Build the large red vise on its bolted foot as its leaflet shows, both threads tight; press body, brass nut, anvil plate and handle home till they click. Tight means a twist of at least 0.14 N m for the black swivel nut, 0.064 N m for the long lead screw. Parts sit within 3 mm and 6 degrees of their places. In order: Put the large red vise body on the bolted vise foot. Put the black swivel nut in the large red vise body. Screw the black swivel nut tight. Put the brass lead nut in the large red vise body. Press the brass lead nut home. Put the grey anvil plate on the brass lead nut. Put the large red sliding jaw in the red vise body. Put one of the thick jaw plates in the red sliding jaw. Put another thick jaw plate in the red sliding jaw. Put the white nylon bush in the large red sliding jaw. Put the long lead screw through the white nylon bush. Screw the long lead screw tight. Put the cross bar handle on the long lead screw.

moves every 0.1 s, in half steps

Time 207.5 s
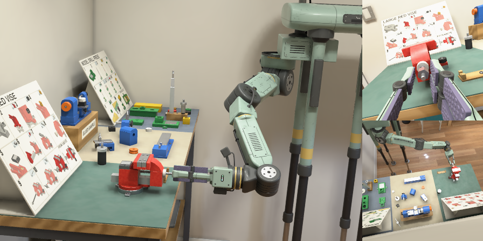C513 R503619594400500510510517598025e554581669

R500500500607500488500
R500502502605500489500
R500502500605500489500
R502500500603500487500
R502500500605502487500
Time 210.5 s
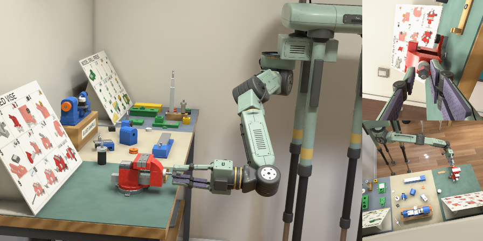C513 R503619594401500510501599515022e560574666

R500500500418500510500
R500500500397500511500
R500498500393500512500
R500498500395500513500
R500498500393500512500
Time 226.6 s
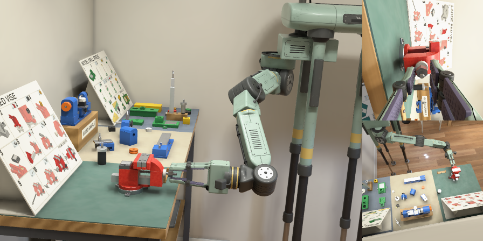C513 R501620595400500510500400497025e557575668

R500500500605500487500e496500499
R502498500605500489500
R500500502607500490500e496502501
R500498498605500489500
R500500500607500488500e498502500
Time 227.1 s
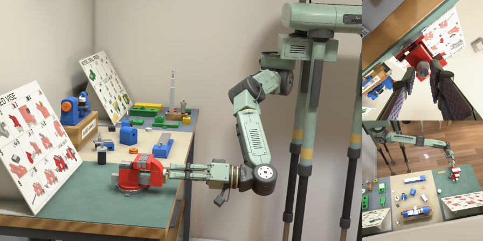C513 R501619595400500510492446416025e557575667

R502500498607500488500
R500500502607500490500e500500498
R500498500605500489500e496504499
R500502500605500487500
R500502500607500488500e498504500
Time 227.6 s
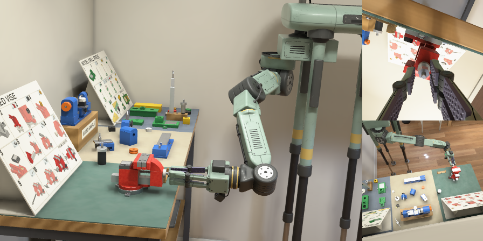C513 R501619595400501510491541409025e557575667

R500498500607500490500
R498500502609500490500
R500498498605500489500e500502498
R500500500605500489500
R498502502605500489500
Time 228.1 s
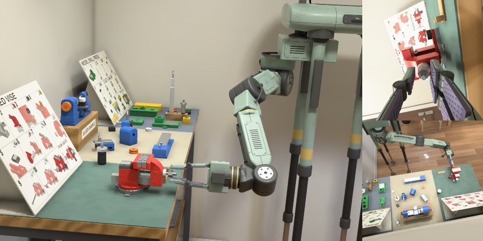C513 R501620595400500510498599484025e558575667

R500498500598500490500
R502500498564500493500
hold
hold
hold
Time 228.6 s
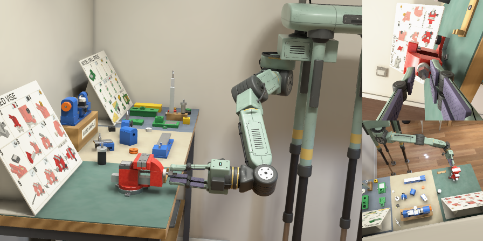C513 R501619595400499510502598522025e559574666

R500500502457500504489
R500500502414500509500
R498500500395500511500
R498498498393500512500
R500498500393500512500
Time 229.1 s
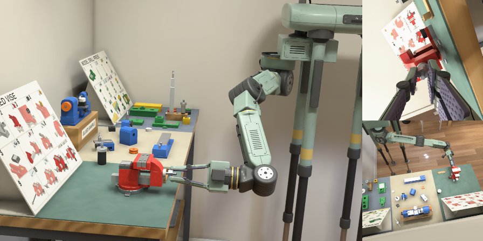C513 R501620595400500510494584445017e557576667

R500498502393500512500
R500496502395500511500
R500496500395500511500
R500496500393500512500e482522511
R500496502395502513500
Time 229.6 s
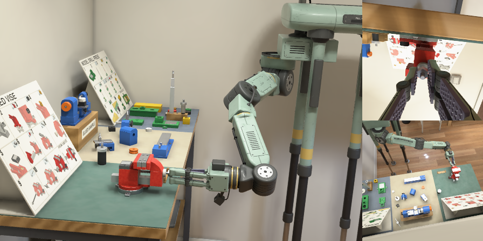C513 R501620595400501510490501400016e554579669

R500496502395502513500e495508505
R500496502395500513500
R500496502395500513500e498500500
R499496504393502512500
R501496504393502512500e500498500
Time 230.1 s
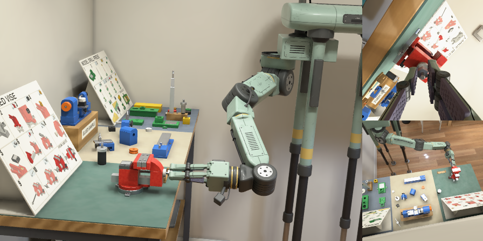C513 R501620594400501509494417445016e552581670

R501498504395500513500e500496498
R501498504397500513500e500496500
R499498504395502511500
R499498504393502510500e500500500
R499498504395502513500e504498499
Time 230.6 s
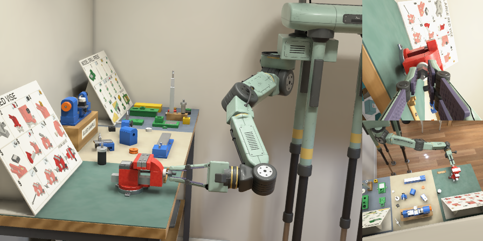C513 R501619594400500509503408539016e552581670

R501498504395502513500e504496499
R501500504395502511500
R499500504393502510500e500500502
R499500504395502513500
R499500504395502513500e505502497
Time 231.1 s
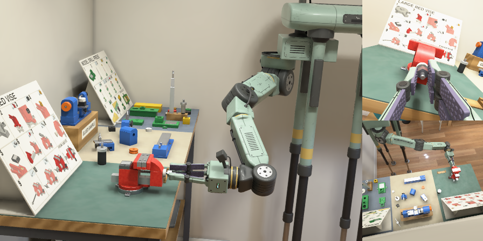C513 R501620595400499509509481598016e552581670

R499500504395500511500e500496498
R500500502395500511500
R500500502407502510508
R500500502481502503500
R500500502562500493500
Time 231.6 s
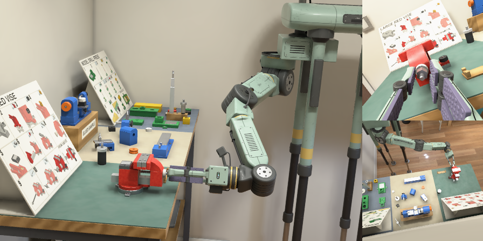C513 R500619595400499510509535593025e552582671

R502500500599500488500
R500500500607500488500
R500502500605500489500
R500502500605500489500
R502500500605500487500
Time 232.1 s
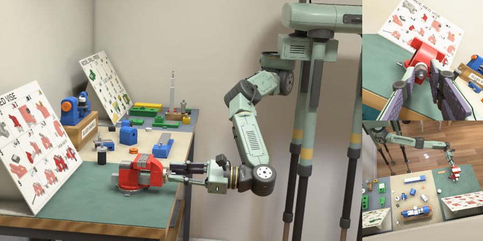C513 R500620595400499509508442581025e554578669

R502500500607500488500
R500500500607500490500
R500500498605500489500
R500500500605502487500e505496497
R500500500605502487500
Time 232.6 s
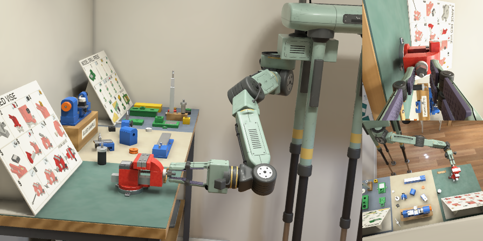C513 R501619595400500510499400496025e556575668

R500500500605500489500e498502500
R500498500605500489500
R500500500607500490500e500500500
R500500498605500489500e500500500
R500502500607500488500
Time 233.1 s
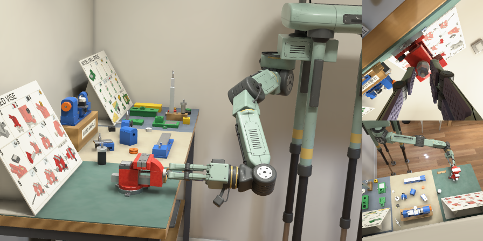C513 R500620595400500510492448415025e557575668

R500500500605500487500e498500500
R500498500607500488500
R500500502607500490500e496504499
R500498500607500490500
R500502500605500489500e498504500
